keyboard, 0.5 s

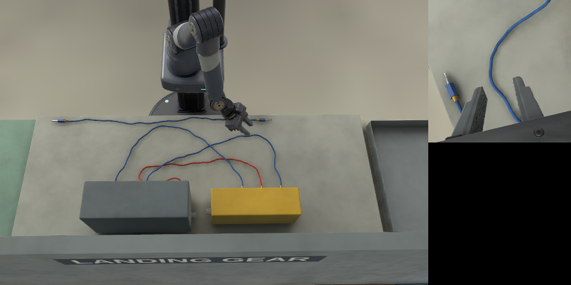R 161 1458 767, 61 78 -16, -29 3 -96, 36. Base. Camera 1547, 1 90 43, 100 -1 0

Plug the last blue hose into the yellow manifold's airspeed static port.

> d8 f14 w68 k3 q14 l7
